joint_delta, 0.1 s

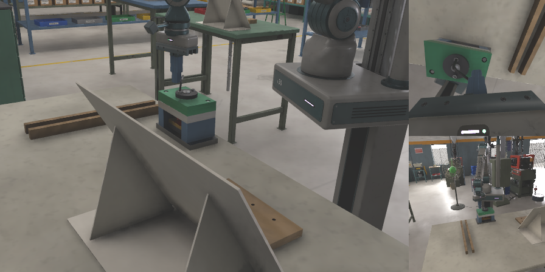R joints -6 28 -9 117 8 36 -46, 502 -13 973, 0 1 -100, 60 -80 -1, 0. Torso joints 590. Base. Camera 703 1088 1294, -23 -89 -40, -97 24 3

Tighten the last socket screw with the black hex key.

R454459491578500464531500 B500500500
